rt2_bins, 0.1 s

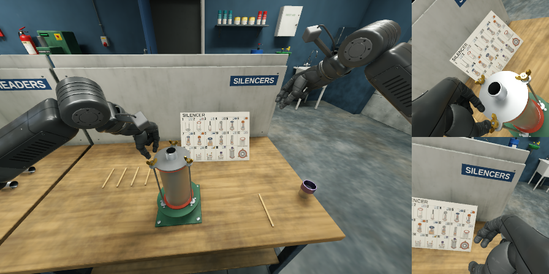R 555 -310 451, 15 39 -91, 94 -34 1, 31, tips 14 24 124, 24 70 126, 6 70 125, -10 41 65, -21 39 60. L 463 130 338, 1 0 -100, -91 42 -1, 6, tips 15 -31 125, 16 -62 126, 6 -43 75, -10 -40 66, -21 -39 59. Base. Head -5 31. Camera 108 -9 628, 82 -7 -56, -9 -100 0

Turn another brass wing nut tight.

0 128 128 128 128 128 128 174 128 128 128 128 128 128 128 128 128 128 128 128 128 128 128 127 129 127 128 127 132 237 128 128 128 128 128 128 128 128 128 128 128 128 128 128 128 128 128 128 128 128
